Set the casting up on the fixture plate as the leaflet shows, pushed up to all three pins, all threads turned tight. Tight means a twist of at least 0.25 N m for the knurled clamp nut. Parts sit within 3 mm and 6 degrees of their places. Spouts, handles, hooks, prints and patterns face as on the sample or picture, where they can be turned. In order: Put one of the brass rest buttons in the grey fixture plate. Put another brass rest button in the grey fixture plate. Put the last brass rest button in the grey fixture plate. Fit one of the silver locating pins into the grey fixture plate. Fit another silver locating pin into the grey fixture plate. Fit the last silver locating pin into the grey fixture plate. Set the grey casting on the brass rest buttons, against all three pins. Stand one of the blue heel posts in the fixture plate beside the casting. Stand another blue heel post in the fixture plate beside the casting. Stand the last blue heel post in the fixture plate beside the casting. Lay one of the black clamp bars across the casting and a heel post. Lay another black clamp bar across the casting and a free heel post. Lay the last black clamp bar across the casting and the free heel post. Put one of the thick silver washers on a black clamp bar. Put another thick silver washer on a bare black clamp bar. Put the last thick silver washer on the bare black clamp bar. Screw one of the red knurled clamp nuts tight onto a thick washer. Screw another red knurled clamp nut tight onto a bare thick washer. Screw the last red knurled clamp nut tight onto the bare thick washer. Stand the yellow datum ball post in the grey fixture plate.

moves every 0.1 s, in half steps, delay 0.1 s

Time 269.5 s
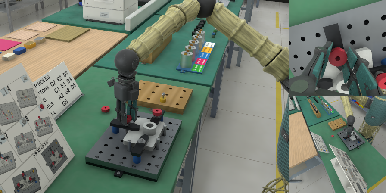C529 R491671531500600500583500556034e569581616

R501500496502606500500e513462470
R501500496502608500500
R501500496502606500500
R501500496502604500500e514460460
R501500496502606500500
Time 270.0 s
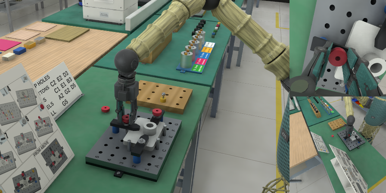C529 R491671531500600500593500463034e573570608

R501500496500608500500
R501502496502608502500e518458450
R501502496502606500500
R500502498502606500500
R500502498502608500500e521462434
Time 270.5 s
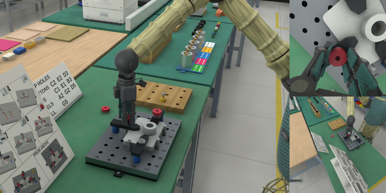C529 R491671531500600500521500402034e577560596

R501502496502606500500
R500502498502606500500
R500502498502606500500e520470426
R500502498502606500500
R500502498502604500500
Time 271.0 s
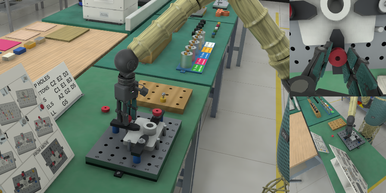C529 R491671531500600499430500429034e583551578

R500502498502606500500e519482418
R500502498502606498500
R500502498502604498500
R500502498504596499500e517496420
R500502498504562501500
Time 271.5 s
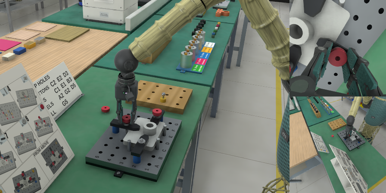C529 R491671531500600499402500518034e588546557

R500502498502524500500
hold
hold
R500502498500506500510
hold
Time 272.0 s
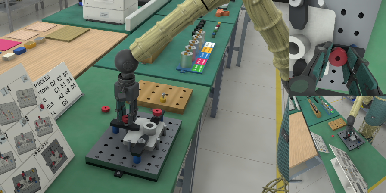C529 R491671530500600500411500545033e589546550

R500502498500466500500
R500500500500420500500
R502498502498400500500e481506580
R500498502498396500500
R500500500500396500500e479516584
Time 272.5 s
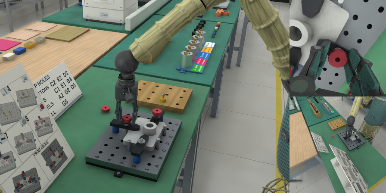C529 R492671530500600500400500502044e587547560

R500500498500396500500
R500500498498396500500
R500500500498396500500
R500498500498394500500e478532575
R500498500500396498500
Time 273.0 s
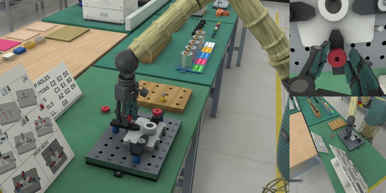C529 R491671530500600500443500418044e582552580

R500500500500398500500e479538566
R500500498498396500500
R500500500498396500500
R500500500498396500500e479540553
R500500498500396500500
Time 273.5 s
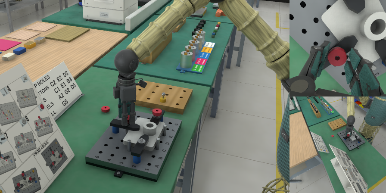C529 R491671530500600500537500407044e577562598

R500500498500396500500e483542546
R500500498500396500500
R500500500498396500500e483544542
R500500500498396498500
R500500500500394500500e485542532
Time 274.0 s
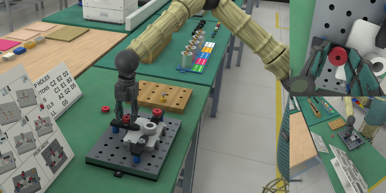C529 R491671530500600500598500478044e572573610

R500500498500396500500
R502500498500398500500e488540526
R500498500498396500500
R500502500498396498500
R500500500500396500500e489534520
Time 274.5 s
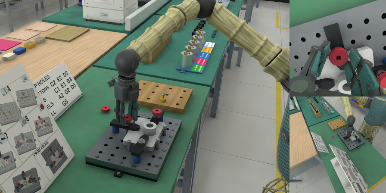C529 R491671530500600500572500570044e568584618

R500500498500400500487
R502500498500432500500
R500500500500476500500
R501500496500534500500e502496498
R501500496500580500500
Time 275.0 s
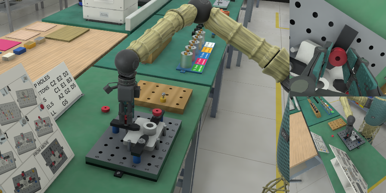C529 R491671531500600501511499599034e566589621

R501502496500602500500
R501502496500606500500e511466481
R501502496500606500500
R501502496502608500500e512464476
R501502496502606500500
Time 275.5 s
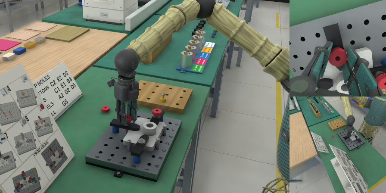C529 R491671531500600500583500556034e569582617

R501502496502606500500
R501502496502606500500e513460468
R501502496502606500500
R501502496502604500500
R501502496502606500500e515460456
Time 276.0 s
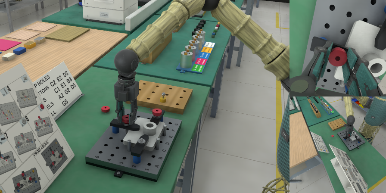C529 R491671531500600500593500462034e572571609

R501502496502606500500
R501502496502606500500e518460450
R501502496502606500500
R501502496502606500500
R501502496502604500500e518462436
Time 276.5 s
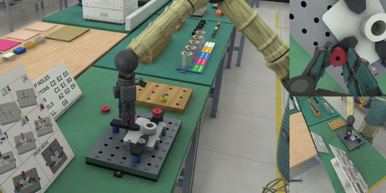C529 R491671531500600499520499402034e577561596

R501504496502604500500
R500504498504606501500e519466428
R500504498504606501500
R500504498502606498500
R500504498502606498500e519478420
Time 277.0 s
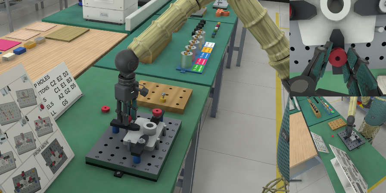C529 R491671531500600499430499429034e582551579

R500504498502606498500
R500504498502604498500
R500504498504604499500e518490414
R500504498504598499500
R500504498502562498500
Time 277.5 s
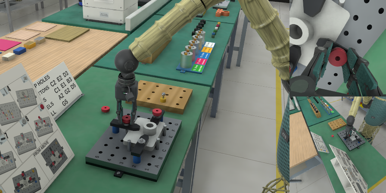C529 R491671531500600499402500518033e588547558

hold
hold
hold
R500500500500500500500
hold
hold
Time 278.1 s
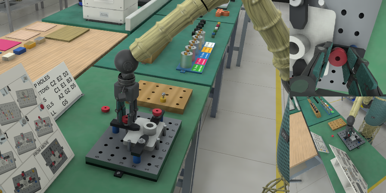C529 R491671530500600500410500544033e589546552

hold
R500502498500508500510
hold
R500504498500466500500
R500502498500420500500
R500500502500400500500e481508580
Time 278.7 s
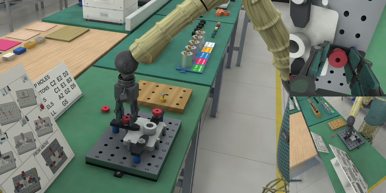C529 R491672530500600500405500530044e589546553

R500498500498396500500
R500498500498396500500
R500500498498394500500e480520578
R502500498500396500500
R500500500500396500500e478528575
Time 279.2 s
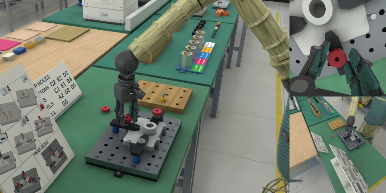C529 R492672530500600500422500437044e584550574

R500500500498398500500
R500500500498396498500
R500500500500396500500e480538564
R500500498500396500500
R500500500498396500500
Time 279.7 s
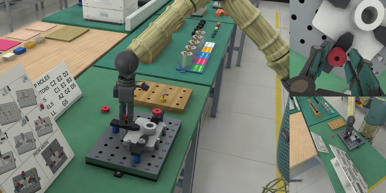C529 R491672530500600500509501400044e578558593

R500500500498396500500e481542554
R500500498498398500500
R500500498500396500500e483544546
R500500498500394500500
R500500500500396498500
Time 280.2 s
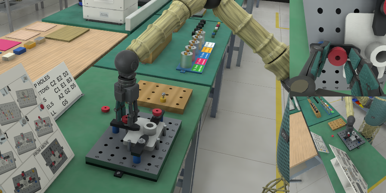C529 R491672530500600500587500451044e573569606

R500498500500396498500e486540536
R502500498498396500500
R502500500498396500500
R500500498498398500500e488538526
R500500498500398500500
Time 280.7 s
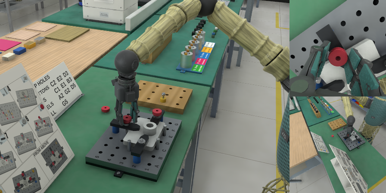C529 R491671530500600500589500546044e569580615

R500502498500396500500e488538522
R500500500500394500500
R500500500500400500485e491534519
R500500498500434500500
hold
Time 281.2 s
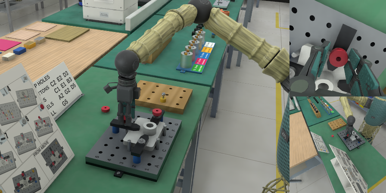C529 R491672530500600500516500599036e567589621

R501500496498532500500
R501500496500582500500e506478489
R501500496500604500500
R501500496500608500500
R501500496500608500500e512464478
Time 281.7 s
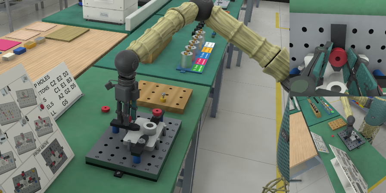C529 R491672531500600500564500577033e567586619

R501500496500610500500
R501500496502612500500e513460472
R501500496502612500500
R501500496502612500500e514458464
R501500496502612500500
